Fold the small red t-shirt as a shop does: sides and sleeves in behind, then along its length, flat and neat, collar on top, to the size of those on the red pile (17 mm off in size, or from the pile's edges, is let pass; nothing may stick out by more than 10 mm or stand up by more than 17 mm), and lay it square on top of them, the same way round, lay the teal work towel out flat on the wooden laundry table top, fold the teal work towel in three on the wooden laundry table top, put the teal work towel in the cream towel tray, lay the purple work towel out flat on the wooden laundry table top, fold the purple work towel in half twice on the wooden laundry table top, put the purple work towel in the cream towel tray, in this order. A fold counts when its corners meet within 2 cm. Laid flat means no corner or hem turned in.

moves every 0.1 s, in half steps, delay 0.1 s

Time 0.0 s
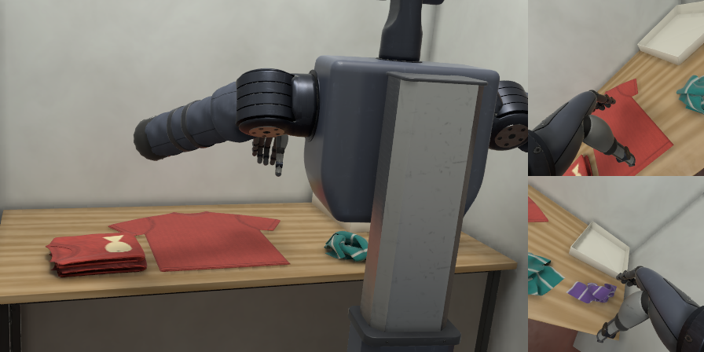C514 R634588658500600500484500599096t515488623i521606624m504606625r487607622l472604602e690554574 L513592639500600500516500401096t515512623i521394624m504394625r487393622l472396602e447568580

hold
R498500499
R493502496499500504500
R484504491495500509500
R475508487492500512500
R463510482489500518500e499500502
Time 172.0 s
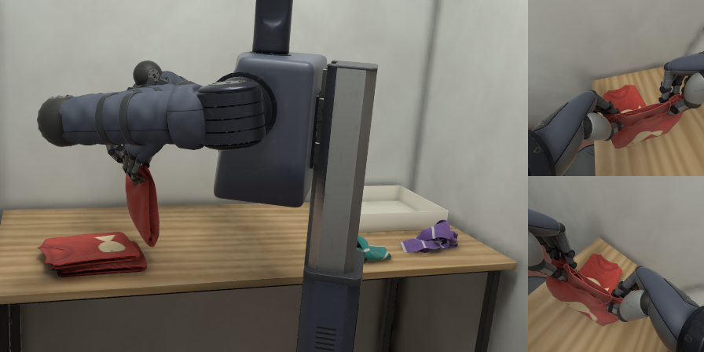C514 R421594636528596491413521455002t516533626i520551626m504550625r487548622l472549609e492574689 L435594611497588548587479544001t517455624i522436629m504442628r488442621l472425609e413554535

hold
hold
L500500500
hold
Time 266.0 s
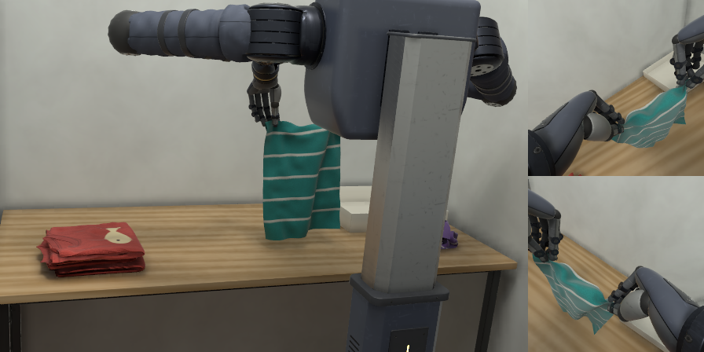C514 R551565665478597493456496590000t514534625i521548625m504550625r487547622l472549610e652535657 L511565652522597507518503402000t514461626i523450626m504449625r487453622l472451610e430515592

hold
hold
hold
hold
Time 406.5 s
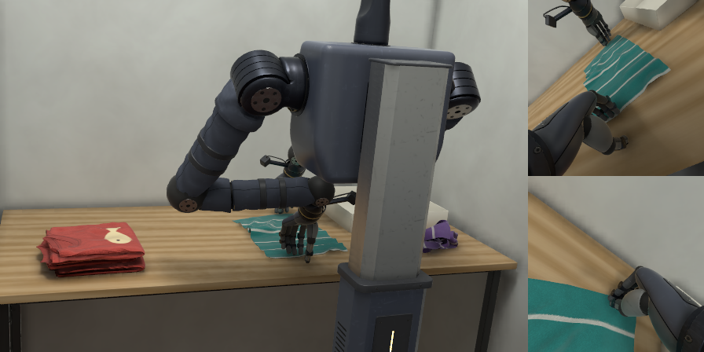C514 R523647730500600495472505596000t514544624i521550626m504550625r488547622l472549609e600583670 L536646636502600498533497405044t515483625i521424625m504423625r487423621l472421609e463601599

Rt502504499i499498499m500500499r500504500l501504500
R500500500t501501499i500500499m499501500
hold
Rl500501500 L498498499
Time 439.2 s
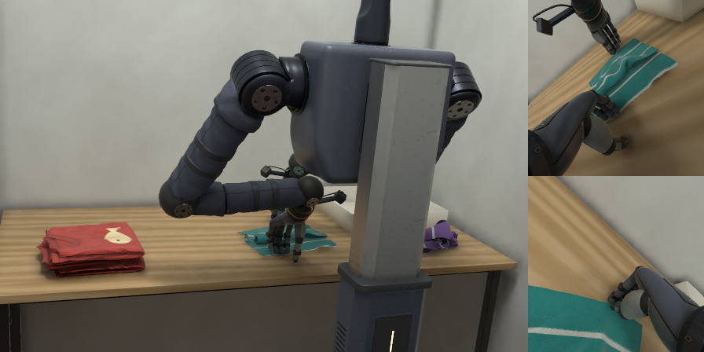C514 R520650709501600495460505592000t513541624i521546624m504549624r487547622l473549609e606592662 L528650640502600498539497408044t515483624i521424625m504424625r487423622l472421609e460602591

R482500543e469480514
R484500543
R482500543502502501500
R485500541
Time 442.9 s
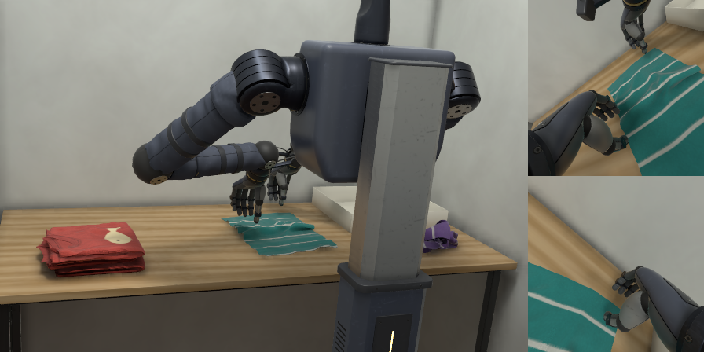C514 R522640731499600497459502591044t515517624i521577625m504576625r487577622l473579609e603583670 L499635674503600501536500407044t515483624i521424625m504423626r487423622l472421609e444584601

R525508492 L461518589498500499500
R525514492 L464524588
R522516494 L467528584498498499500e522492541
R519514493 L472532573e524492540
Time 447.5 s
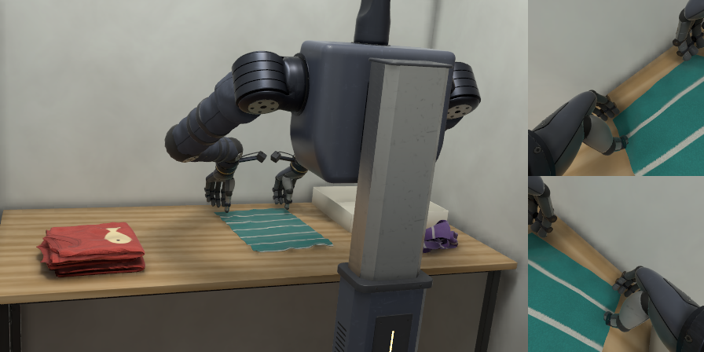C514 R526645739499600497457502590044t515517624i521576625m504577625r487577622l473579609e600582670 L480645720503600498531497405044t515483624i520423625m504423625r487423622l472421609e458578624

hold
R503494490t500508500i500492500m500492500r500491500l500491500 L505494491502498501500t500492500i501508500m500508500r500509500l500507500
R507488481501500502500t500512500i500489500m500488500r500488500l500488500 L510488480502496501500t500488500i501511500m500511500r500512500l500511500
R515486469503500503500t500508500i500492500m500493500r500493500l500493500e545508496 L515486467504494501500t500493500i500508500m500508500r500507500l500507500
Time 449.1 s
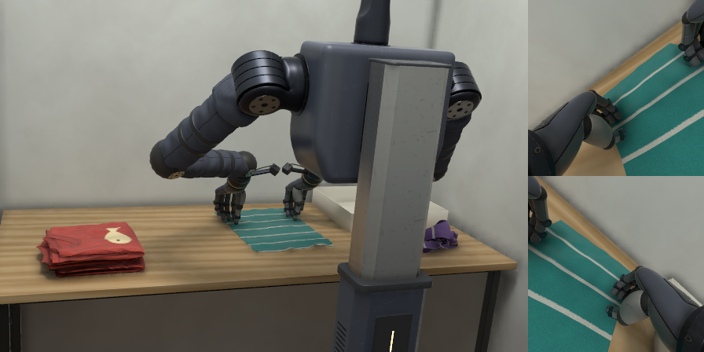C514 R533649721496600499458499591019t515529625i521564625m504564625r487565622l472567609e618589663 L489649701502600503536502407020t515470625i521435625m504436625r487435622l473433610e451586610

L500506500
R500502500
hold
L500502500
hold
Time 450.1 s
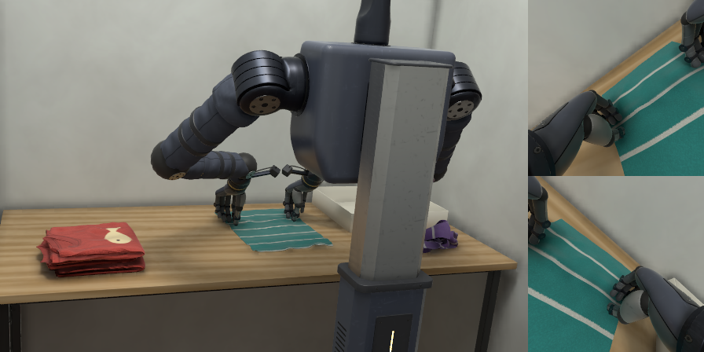C514 R533650720496600500458499591010t515534624i521560625m504559625r487559622l472561609e617590663 L489650701503600503536502407009t515465625i521441625m504441625r487442622l473440610e452586610

Rt500504500i500496500m500495500r500494500l500495500 Lt500494500i500505500m500505500r500506500l500506500
Rt500504500i500496500r500494500l501494500 Lt500494499i500505500m500505500r500506500l500506500
Rt500504500i500496500m500495500r500494500l501495500 Lt500493500i500505500m500505500r500506500l500506500
Rt500505500i500495500m500495500r500494500l500494500 Lt500493500i500506500m500505500r500506499l500506499
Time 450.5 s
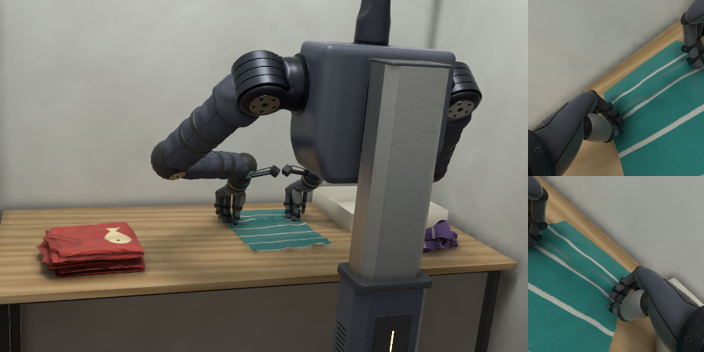C514 R533650720496600500458499591003t515537625i521555625m504555625r487553622l472555609e617590663 L489650701503600503536502407000t515460625i521446626m504447625r487448622l472447610e452586610

Rt500506500i500495500m500495500r500495500l500495500 Li500506499m500505500
Rt500506500i500495500m500495500 Li500504499m500501499
Rt500507500i500495499m500496500 Lt501489497i499507498m500504499
Ri500497499m500499500 Lt501484495i499509497m500505498
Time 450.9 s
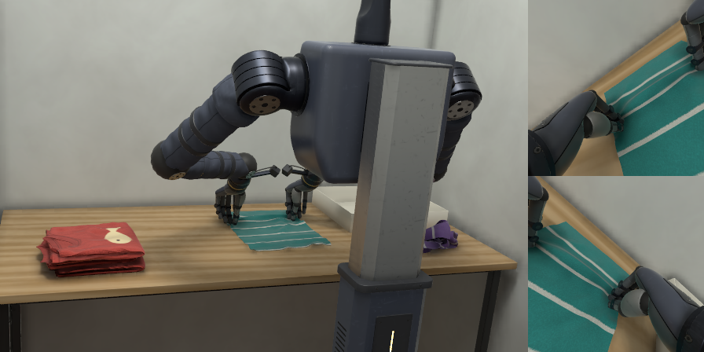C514 R533650720496600500458499591000t515540626i521550626m504549626r487547622l472549609e617590663 L489650701503600503536502407000t515458626i521449626m504450625r487453621l472451609e452586610

Rt501509497i499495498m500498499 Lt502481493i499510496m500505498
Rt501516495i499491497m500495498
Rt501519493i499490496m501494498 Lt502483494m501504498
hold
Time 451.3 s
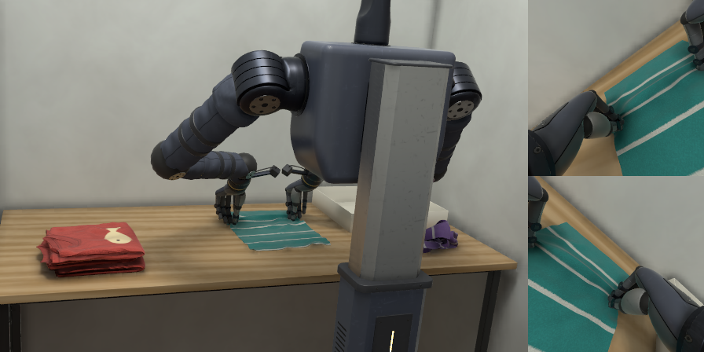C514 R533650720496600500458499591000t514542626i521549625m504547625r487547622l472549609e617590663 L489650701503600503536502407000t514457625i522450625m504452625r487453621l472451609e452586610

hold
Rm500497498
hold
Lt502482494
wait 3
R499502504t501512496i498492497m500500499r500503500l499502500 L499502504t502486495i499506498m500501499r500497501l499497501
R498502506t501497500i500504500m499513502r500508500l498509501 L496502505498500499500t501501499i500493501m499490501r500491501l498489502
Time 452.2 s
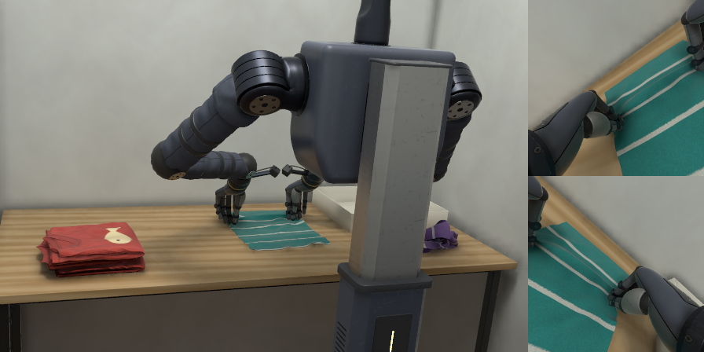C514 R533650720496600500458499591000t515544625i522551626m504546625r487547622l472549609e617590663 L489650701502600503536502407000t514457626i522450625m504452625r487453621l472451609e452586611

R498502508t500480500i500518500m499522501r499524501l498521501 L496502507t501514500i501481501m499480501r498476501l499477501
R495502509t501479500i500522500m499524502r499525500l500522500 L497502510t501524499i500478500m500477502r499472501l501477500
R496502507t500474498i499519499m501518499r501518499 L497502510t501527498i499480499m501484499r501482499l501486499
R496502507t500479498m502517499r501508499l501509499 L496502507t500523498i499484498m501485499r502492499l501491499
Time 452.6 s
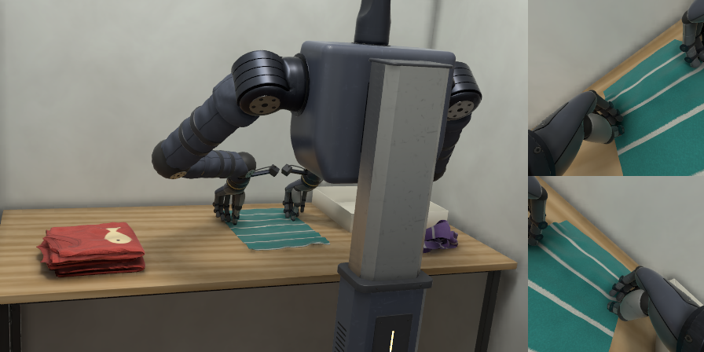C514 R533650722496600500458499591024t515529625i522570626m503566625r486571622l471571610e616589664 L488650703503600502536501407023t515471625i522433626m504434626r486427623l471428610e452586612

R496502507t499483498m502515499l501506499 L496502507t500516498i499493499m500487499l501496499
R496500507t499489499 L498500508t500507499m500490500
R496500507t499500500r500498500l501499500 L498500508t500498500i500501500m500496500r500503500l501502500
R498500508t501518499i500493499m499495500r500497500l501496500 L498500508t500481499i500508499m500505500r500504500l500503500
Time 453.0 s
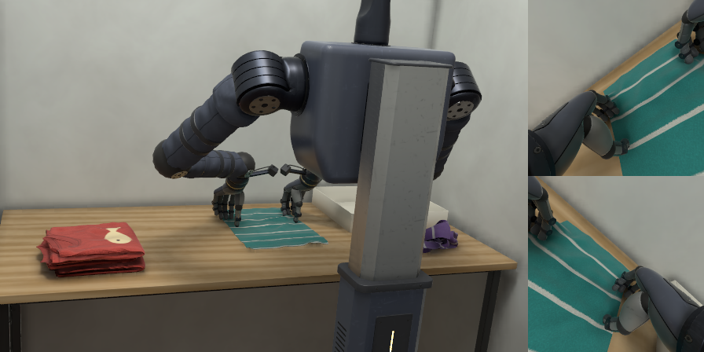C514 R532650723496600500458499591054t515510623i521575625m505582624r487575622l472578609e615589664 L487650704503600502536501407053t516489623i521423625m504420624r488424622l472423609e453585612

R498500506t502532496i499487498m499490500 L498500508t502468495i500515498m500511499l500503500
R496500505t500502501i500502500m499496501r500502500l500502500 L498500506t503465491i500517496m500512498
R496500505t500496502i500501501m500501501r500501500l500501500 L498500506t499509502i500494501m500500501r500497500l500497500
R496500505t499486503i500508501m500501501r500503500l500503500 L496500505
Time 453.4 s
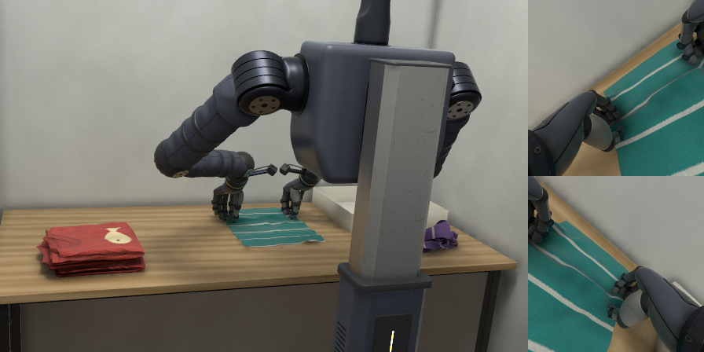C514 R531650725496600500458499591024t516532621i521567624m504575624r487573622l473575609e614589665 L487650705503600502536501407012t517460619i521437623m504429623r488428622l472426609e453585613

R498502508t500494501m500500501 L496500507t498523506l500497500
R498502508 L496500505m500497501
Rt500497500m500500501
L499502502t500502500
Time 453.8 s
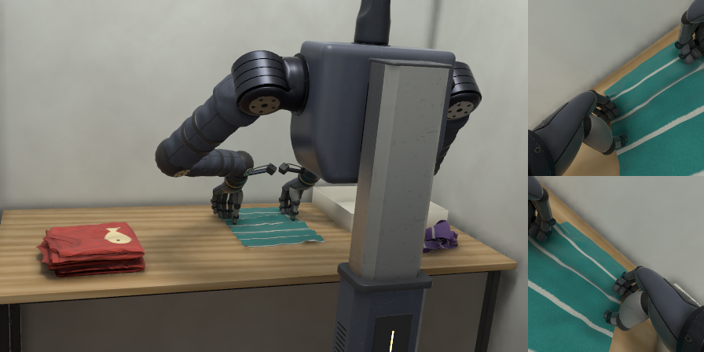C514 R531650726496600500458499591040t515519624i521575625m504574625r487576622l473577609e613588665 L486650706503600502536501407040t515480624i521425625m504426625r488425622l472423609e454585614

Rm500502501 Lt500502500m499498500
hold
Rt500504500i500497500m500497500r500496500l500496500 L500500500
R501502498t500505500i500496500m500496500r500495500l500495500 L500496500
Rm500495500r500495500l500495500 L500492500m500499501
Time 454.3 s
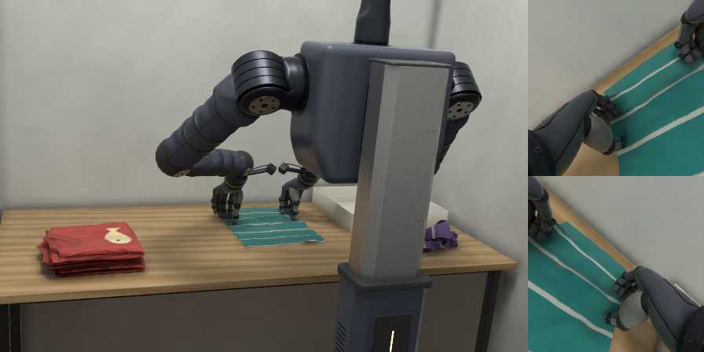C514 R531650726496600500458499591039t515519624i521573625m504573625r487574622l473575609e613588665 L486650707503600502536501407042t515482624i521425625m503424625r488425622l472422609e454585614

R503502497t500504500i500496500m500496500r500495500l500495500 L500484500m500501500
R503502497500502500500t500504500i500496500m500496500r500495500l500495500 L500480500t500499500e491486504
R503502497m500496500r500495500l500495500 L501478504502506501500
R501502496t500504500i500496500m500496500r500495500l500495500 L504478507502510501500
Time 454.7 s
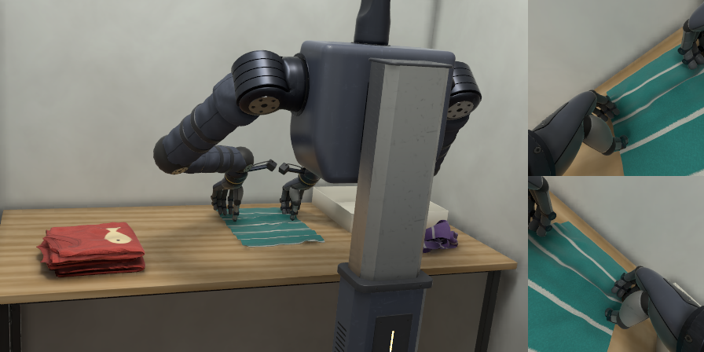C514 R531650725496600500458498591028t515524624i521568625m504567625r487566622l472568609e613589665 L486646707502600503535502406042t515482624i521425625m503424625r488425622l472422609e452583614

R501502496500502500500t500504500i500496500m500496500r500495500l500495500 L503482505500508500500
R501502496t500504500m500496500r500495500l500495500 L501488504
R501502496t500504500i501496500m500496500r500495500l500495500 L499494504
R501502496t500504500i501496500m500496500r500495500l500495500
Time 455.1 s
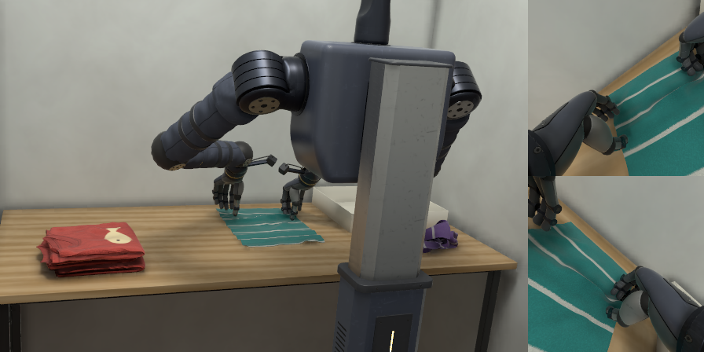C514 R531650725496600500459498591019t515528624i521564625m504562625r487560622l472562609e614589664 L487643708503600503531502405042t515482624i521425625m503425625r488425622l472422609e451581615

R501502496500502500500t500505500i500496500m500496500r500495500l500495500
R501502496t500505500i500496500m500496500r500495500l500495500
R501502496t500505500i500496500m500496500r500495500l500495500
R501502496502500501500t500505500i500496500m500496500r500495500l500495500
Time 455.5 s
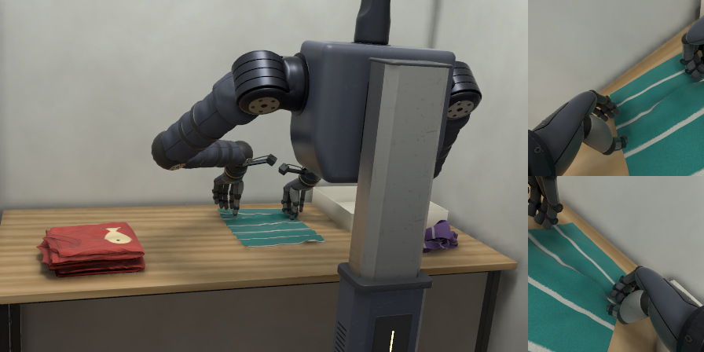C514 R532650724496600500460498592010t515533624i521559625m504558625r487555622l472556609e614589664 L487643708503600503531502405042t515482624i521425625m503425625r488425622l472422609e451581615

R501502496t500505500i500496500m500496500r500494500l500494500
R501502496500502500500t500506500i500495500m500496500r500494500
Rt500506500i500495500m500496500l501497500
R500502500t500506500i500495500m500496500
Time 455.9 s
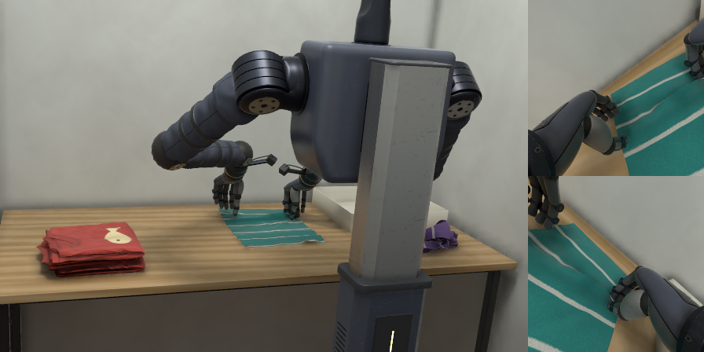C514 R532650723496600501461498592001t515538625i521554626m504553625r487547622l472550609e615590663 L487643708503600503531502405042t515482624i521425625m503425625r488425622l472422609e451581615

Rt500508499i500494499m500495500
Rt500503499i500493498m500494499
Rt500508498i499495499m500498499
Rt501514496i499493498m500497498
Rt501519494i498491497m500496498
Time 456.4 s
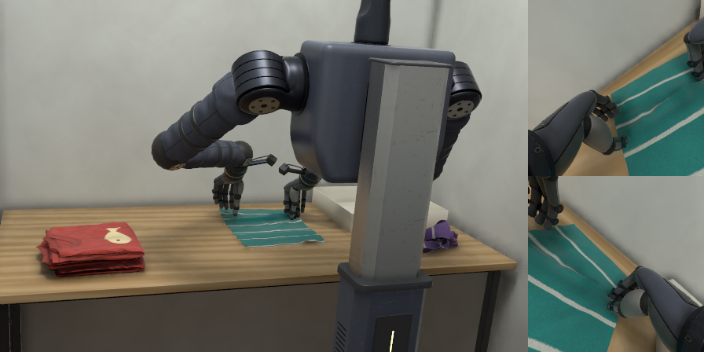C514 R532649723496600501461498592000t515537626i522552626m504551626r487547622l473549609e615590664 L487643708503600503531502405042t515482624i521425625m503425625r488425622l472422609e451581615

Rt501519493i499490496m500495497 L500500500
Rt501519493
hold
hold
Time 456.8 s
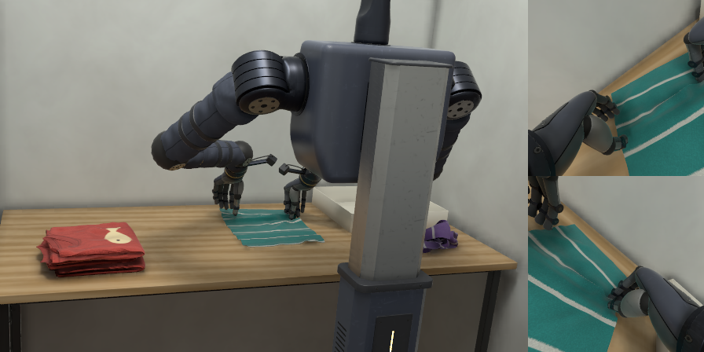C514 R532650723496600501461498592000t515539625i522553626m503551626r487547622l473549609e615590663 L487643708503600503531502405042t515482624i521425625m503425625r488425622l472422609e451581615

Rt501518494
Lt500498500i500502500m501502500r500503500l500503500
L502504499501504498500t500497500i500501500m501501500
L505508497503508497500t500499500m500501500r500502500l500502500
L505514497t500497500i500501500
L504518499t500499500m500501500
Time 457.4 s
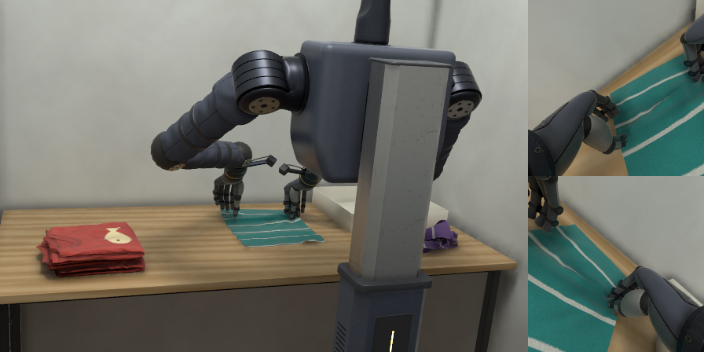C514 R532650723496600501461498592000t516540625i522553626m503551625r487547622l473549609e615590663 L487644708504600504528502404039t515480624i521426625m504426625r488427622l472425609e451582614

L502520501t500497500
L502520501t500501500m500501500
L502516501t500497499i500501500
L500514500t500501500m500501500
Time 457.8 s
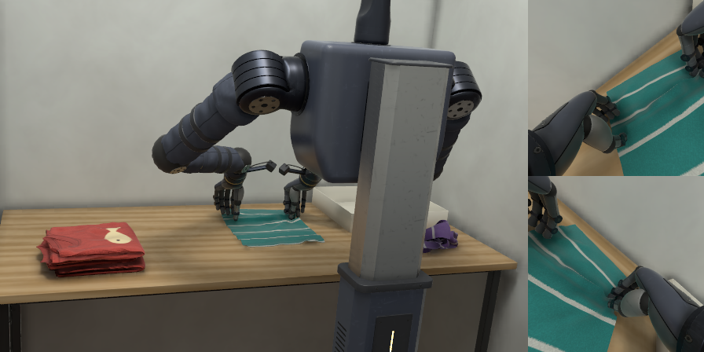C514 R532650723496600501461498592000t516540625i522553626m503551625r487547622l473549609e615590663 L488648708504600504528503404036t515478624i521427625m504427625r488427622l472425609e452583614

L500510500
L500506500
hold
hold
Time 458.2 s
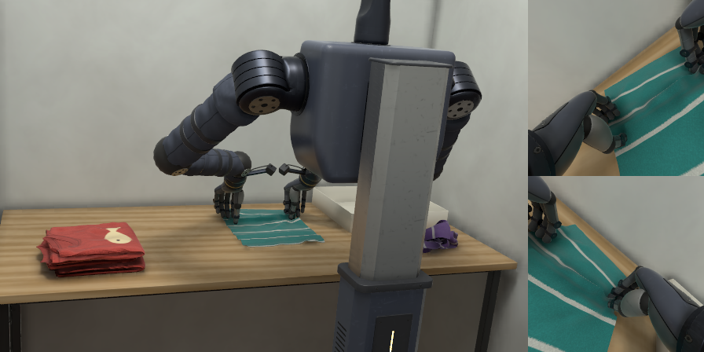C514 R532650723496600501461498592000t516540625i522553626m503551625r487547622l473549609e615590663 L488650707504600504528503404035t515478624i521428625m504428625r488427622l472425609e453584614

hold
L500502500t500499500i500501500m500502500r500503500l500503500
L501502498t500496500i500504500m500504500r500505500l500505500
Lm500504500r500505500l500505500
L501502498t500496500i500504500m500504500r500505500l500505500
L501502498t500496500i501504500m500504500r500505500l500505500
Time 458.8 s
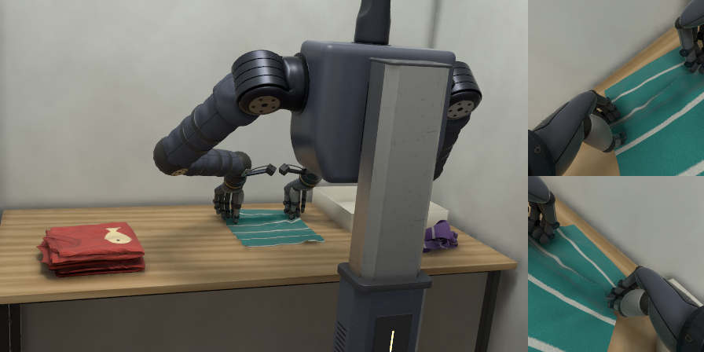C514 R532650723496600501461498592000t516540625i522553626m503551625r487547622l473549609e615590663 L488650707504600504528503404029t515475624i520431625m504431625r488432622l472430609e453584613

L501502496t500496500i501504500m500504500r500505500l500505500
Lt500496500i500504500m500504500r500505500l500505500
L501502498t500496500i500504500m500504500r500505500l501505500
L501502498t500496500i500504500m500505500r500505500l501505500
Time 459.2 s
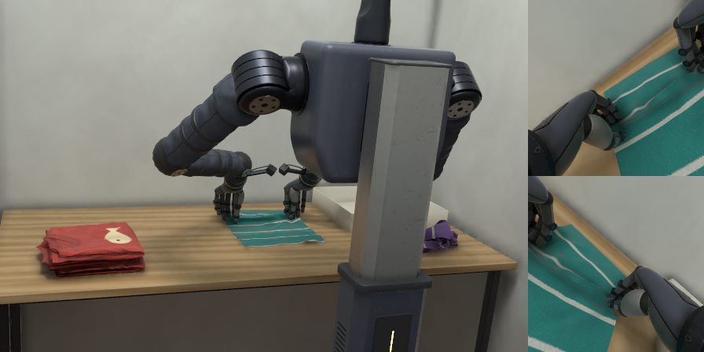C514 R532650723496600501461498592000t516540625i522553626m503551625r487547622l473549609e615590663 L488650706504600504528503404019t515471624i521437625m504437625r488439622l472437609e452584613

L501502498t500496500i500504500m500505500r500505500l500505500
L501502498t500496500i500504500m500505500r500505500l500505500
L501502498t500495500i500504500m500505500r500505500l500505500
L501502498t500495500i500504500m500505500r500505500l500505500
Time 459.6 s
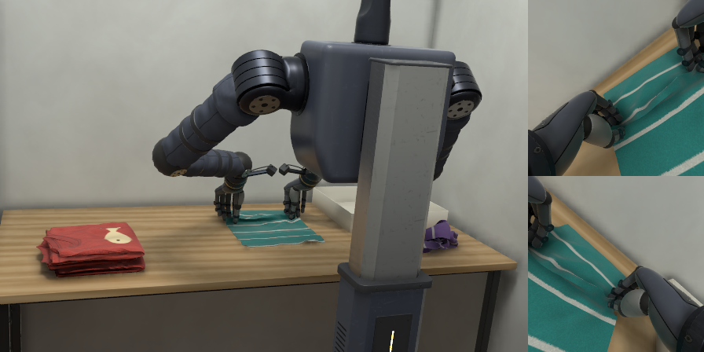C514 R532650723496600501461498592000t516540625i522553626m503551625r487547622l473549609e615590663 L488650706504600504528503404009t515466624i521442625m504443625r488446622l472444609e452584612

L501502498t500495500i500504500m500505500r500506500l500505500
L501502498t500495500i500505500m500505500r500506500l500505500
Lt500495500i500505500m500505500l500504500
Lt500494500i500505500m500505500
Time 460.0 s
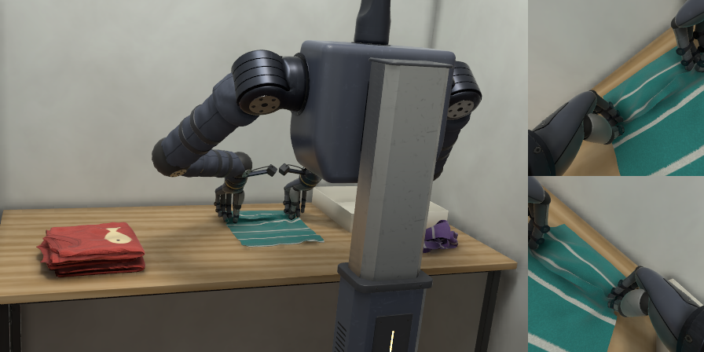C514 R532650723496600501461498592000t516540625i522553626m503551625r487547622l473549609e615590663 L488650705504600504528503404000t515462625i521446626m504448626r488452622l472450609e452585612

Lt500492499i500506499m500505500
Lt500495498m500502499
Lt500489496i499507497m500504498
Lt501483495i498509497m500505498
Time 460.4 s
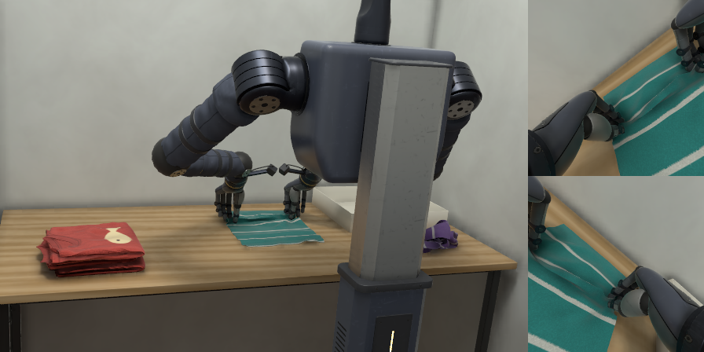C514 R532650723496600501461498592000t516540625i522553626m503551625r487547622l473549609e615590663 L489650705504600504528503404000t515463626i522447626m504450626r488453622l472451609e452584612

Lt501480494i498510497m501505498
hold
Lm501505497
L499504502t501490496i500503498m500498498r499493501l499494501
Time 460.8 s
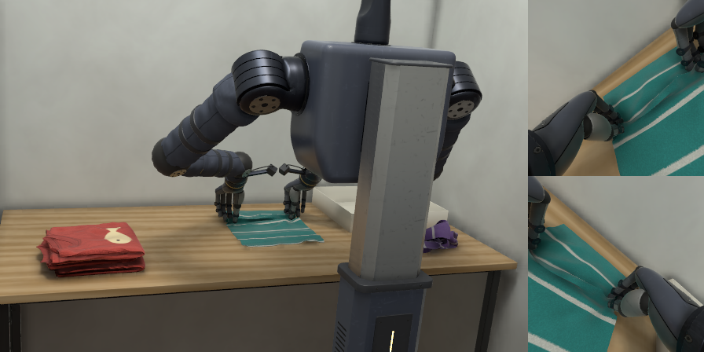C514 R532650723496600501461498592000t516540625i522553626m503551625r487547622l473549609e615590663 L488650705504600504528503404000t515461626i521447626m505450626r488453622l472451609e452584612

L498504506t500507499i501487501m499487500r499484501l498485501
L498504508t500518499i500481500m500482500r499476500l499477500
L498502508t500522499i500483499m500479500r501482500l502479499
L498502506t500520499i500486498m500482499r501491499l503491499
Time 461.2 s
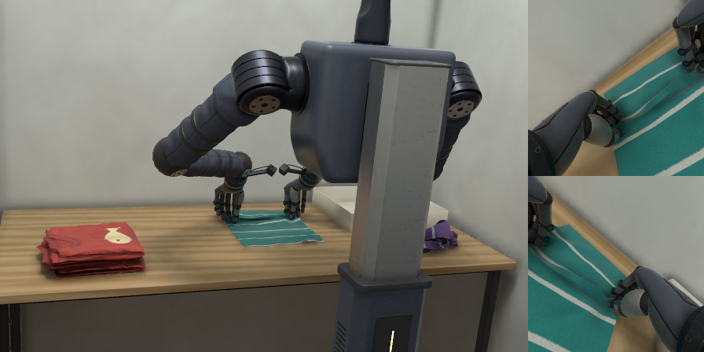C514 R532650723496600501461498592000t516540625i522553626m503551625r487547622l473549609e615590663 L488650706504600504528503404020t515470625i521433627m504436625r487434623l470432610e452584613

L498502506t500514499i500494499m500487499r501494499l502494499
L500502506t500509499i500498500m500492499r500496499
L500500506m500500501
L498500506t500490500i500503500r500502500l500502500
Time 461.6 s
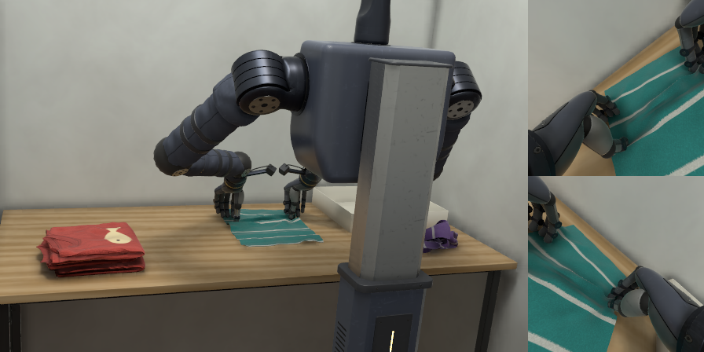C514 R532650723496600501461498592000t516540625i522553626m503551625r487547622l473549609e615590663 L488650707504600504528503404049t515486623i521425625m504420624r488425622l473423609e453584613

L496500505t502475497i500509498m500506500
L496500505t503464492i500515497m500508499
L498500508t503470491i499514497m500508498r500502500l500502500
L498500508t499517504i500491502m500500501r500497500l500498500
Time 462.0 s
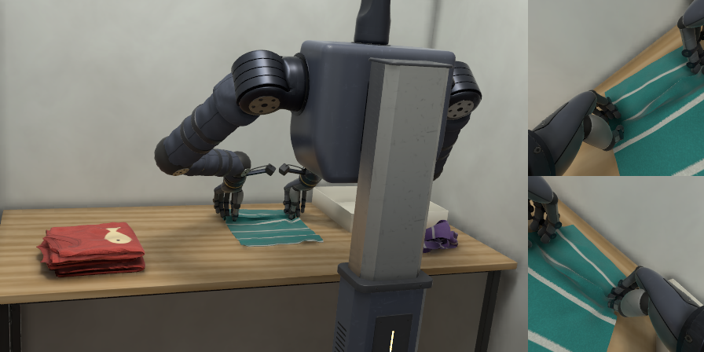C514 R532650723496600501461498592000t516540625i522553626m503551625r487547622l473549609e615590663 L487650709504600504528503404005t518454617i521439623m504429624r488428622l473426609e453584614

L498500506r500497500
hold
hold
Lt499504500m500499500
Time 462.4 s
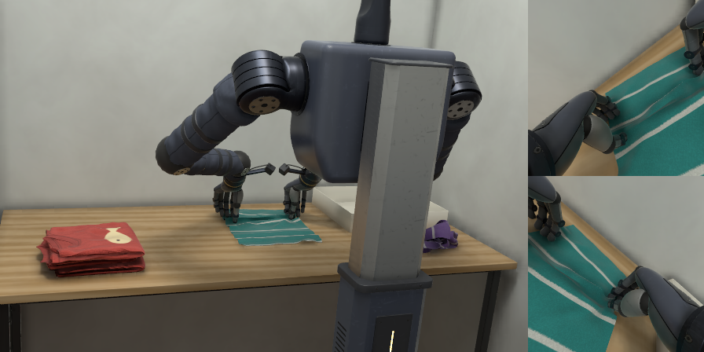C514 R532650723496600501461498592000t516540625i522553626m503551625r487547622l473549609e615590663 L487650709504600504528503404038t515479624i521426626m504426625r488425622l473424609e454584615

Lt499503500
Lt499503500
L500498500
L499492502
L498486506
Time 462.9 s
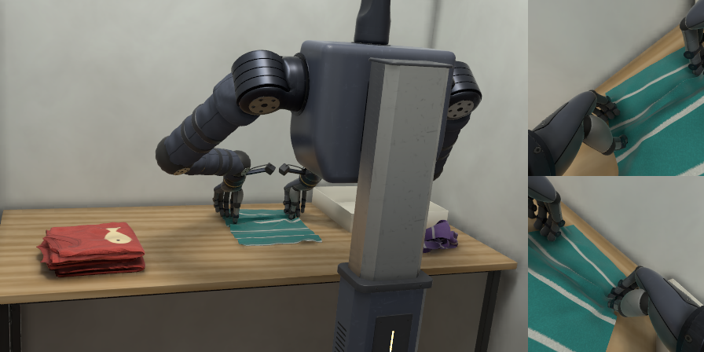C514 R532650723496600501461498592000t516540625i522553626m503551625r487547622l473549609e615590663 L487649709504600504528503404042t515482624i521426626m504426625r488425622l473424609e453584615

L498482508t500499500
L495486511
L494490515
L497496512
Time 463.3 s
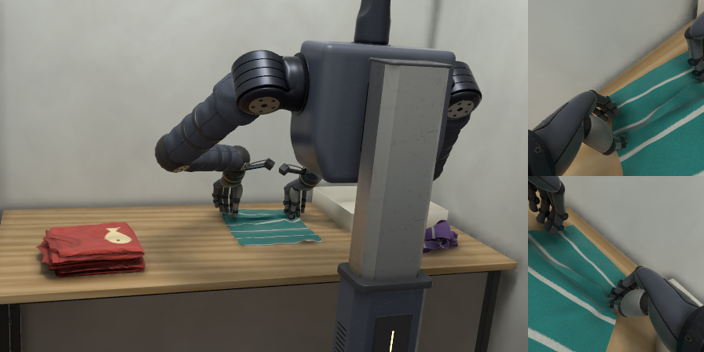C514 R532650723496600501461498592000t516540625i522553626m503551625r487547622l473549609e615590663 L486646711504600504528503404041t515482624i521426626m504426625r488425622l473424609e453583616

hold
L500500500
hold
hold
L501500504500504500500
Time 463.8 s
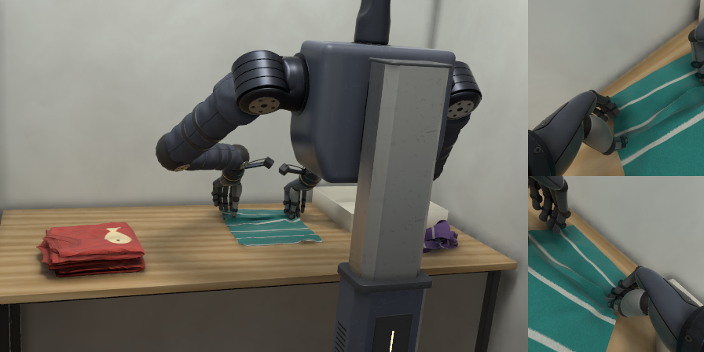C514 R532650723496600501461498592000t516540625i522553626m503551625r487547622l473549609e615590663 L486646712504600504528503404041t515481624i521425626m504426625r488425622l473424609e454582616

L502502509500508500500
L500506508e500492508
L499512504
L500514500
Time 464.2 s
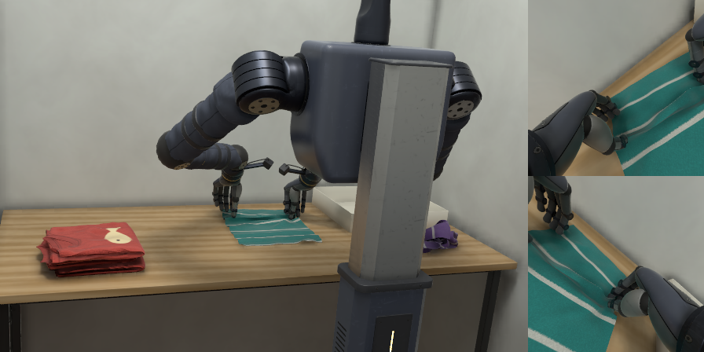C514 R532650723496600501461498592000t516540625i522553626m503551625r487547622l473549609e615590663 L486647713504600504524503403041t515481624i521425626m504426625r488425622l473424609e454581617

L503512497
L501510496
L501510496
hold
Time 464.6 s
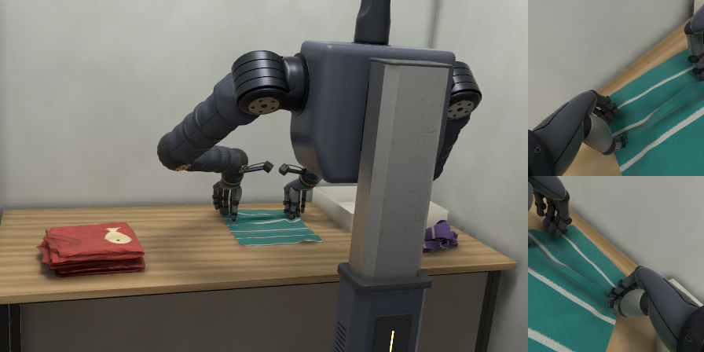C514 R532650723496600501461498592000t516540625i522553626m503551625r487547622l473549609e615590663 L486649713504600504525503403041t515481624i521425626m504426625r488425622l473424609e454582617

L500504500
hold
L500502500
hold
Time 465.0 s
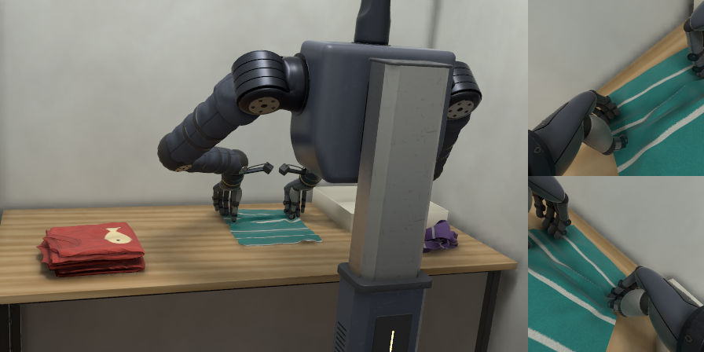C514 R532650723496600501461498592000t516540625i522553626m503551625r487547622l473549609e615590663 L487650713504600504525503403041t515481624i521425626m504426625r488425622l473424609e454582617

Lt501499500
Lt500496500i500505500m500504500r500504500l500504500
L500502500t500495500i500506500m500505500r500505500l500505500
L501502498i500506500m500505500r500505500l500505500
L501502496t500496500i500506500m500505500r500505500l500505500
Lt500496500i500506500m500505500r500505500l500505500
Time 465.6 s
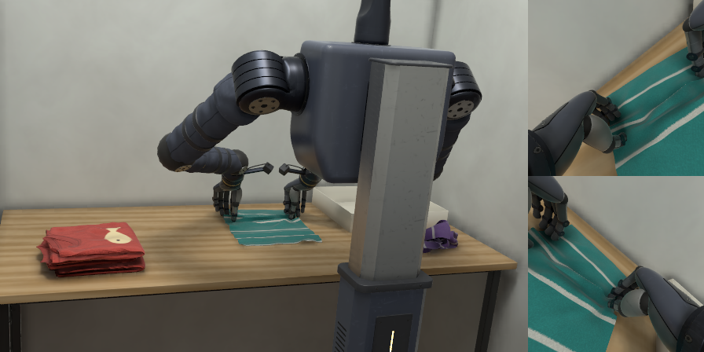C514 R532650723496600501461498592000t516540625i522553626m503551625r487547622l473549609e615590663 L487650712504600504525503403031t515477624i521432626m504431625r488430622l473429609e454582617

L501502498t500496500i500506500m500505500r500505500l500505500
L501502498t500496500i500506500m500505500r500505500l500505500
L501502496t500496500i500506500m500505500r500505500l500505500
Lt500496500i500506500m500505500r500505500l500505500
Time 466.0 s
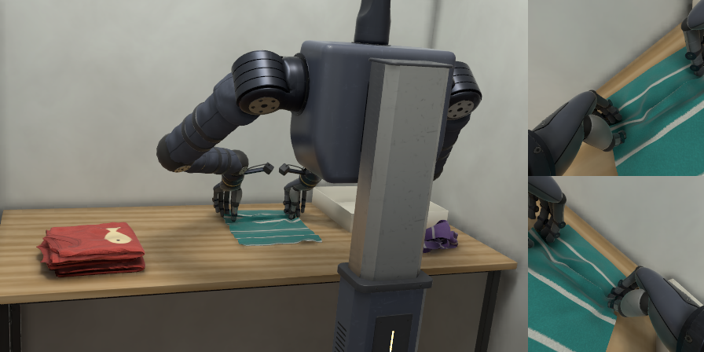C514 R532650723496600501461498592000t516540625i522553626m503551625r487547622l473549609e615590663 L487650711504600504525503403019t515472624i521440626m504438625r488438622l472436609e454583616

L501502498t500495500i500506500m500505500r500505500l500505500
L501502498t500495500i500507500m500505500r500505500l500505500
L499502496t500495500i500507499m500505500r500505500l500505500
L499502496t500495500i500508498m500505500r500505500l500505500
